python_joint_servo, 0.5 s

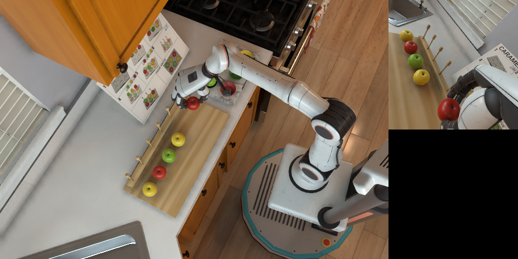R joints 20 1 101 17 66 -83, 598 -68 128, 1 1 -100, 86 50 2, 48, tips 21 32 177, 34 102 178, 9 100 178, -14 58 80, -31 59 72. Torso joints 408. Base. Camera 274 475 1460, 19 -30 -93, -93 -35 -8
arm.servo_j([0.350, 0.026, 1.762, 0.289, 1.159, -1.440])
arm.gripper.move(0.048)
arm.move_thumb(0.021, 0.032, 0.177)
arm.move_index(0.034, 0.102, 0.178)
arm.move_middle(0.009, 0.100, 0.178)
arm.move_ring(-0.014, 0.058, 0.080)
arm.move_little(-0.031, 0.059, 0.072)
torso.move(0.408)
base.move(0.000, 0.000, 0.000)

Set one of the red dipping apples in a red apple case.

arm.servo_j([0.593, 0.166, 1.597, 0.257, 1.387, -1.742])
arm.gripper.move(0.033)
arm.move_thumb(0.022, 0.041, 0.175)
arm.move_index(0.033, 0.096, 0.178)
arm.move_middle(0.009, 0.098, 0.176)
arm.move_ring(-0.014, 0.060, 0.080)
arm.move_little(-0.030, 0.059, 0.072)
